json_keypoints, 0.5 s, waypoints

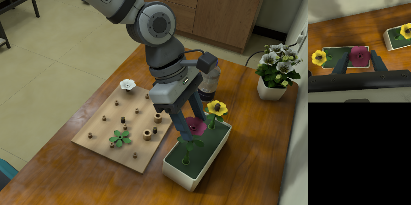R 675 376 195, 50 3 -86, 5 -100 -1, 51. Camera 803 25 631, -38 58 -72, 81 58 4
{"arm": {"points": [614.2, 372.8, 298.3, 672.8, 411.9, 194.8, 676.4, 340.8, 194.4]}}

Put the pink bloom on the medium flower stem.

{"arm": {"points": [614.2, 372.9, 292.9, 672.8, 410.8, 189.5, 676.3, 342.2, 189.1]}}
